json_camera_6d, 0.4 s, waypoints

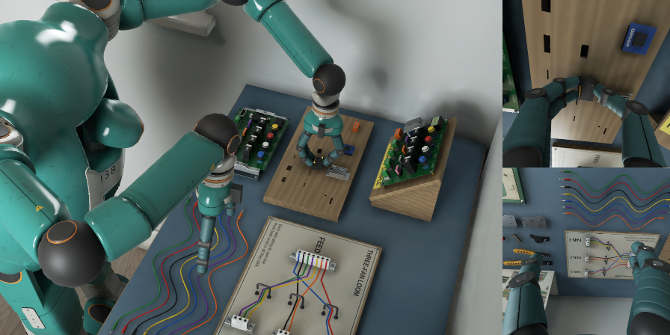R -66 122 1480, -5 73 68, 24 -65 72, 126, tips 0 -75 146, 12 74 147, -12 74 147. L 160 -20 1979, -4 73 68, 98 18 -13, 20, tips 0 19 145, 12 -18 147, -12 -18 146. Base. Camera 1357, 5 -73 -68
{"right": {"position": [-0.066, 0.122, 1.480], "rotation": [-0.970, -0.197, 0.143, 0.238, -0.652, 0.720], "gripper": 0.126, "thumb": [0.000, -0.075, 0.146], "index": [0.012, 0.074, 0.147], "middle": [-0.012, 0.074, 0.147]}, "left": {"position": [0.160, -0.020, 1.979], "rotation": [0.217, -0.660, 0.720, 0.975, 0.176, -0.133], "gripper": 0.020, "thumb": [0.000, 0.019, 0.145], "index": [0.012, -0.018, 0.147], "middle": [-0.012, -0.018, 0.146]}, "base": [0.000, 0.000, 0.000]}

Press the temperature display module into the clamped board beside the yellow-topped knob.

{"right": {"position": [-0.066, 0.122, 1.480], "rotation": [-0.970, -0.197, 0.143, 0.238, -0.652, 0.720], "gripper": 0.126, "thumb": [0.000, -0.075, 0.146], "index": [0.012, 0.074, 0.147], "middle": [-0.012, 0.074, 0.147]}, "left": {"position": [0.137, -0.021, 1.979], "rotation": [0.365, -0.620, 0.695, 0.930, 0.278, -0.241], "gripper": 0.005, "thumb": [0.000, 0.011, 0.143], "index": [0.012, -0.011, 0.145], "middle": [-0.012, -0.013, 0.144]}, "base": [0.000, 0.000, 0.000]}
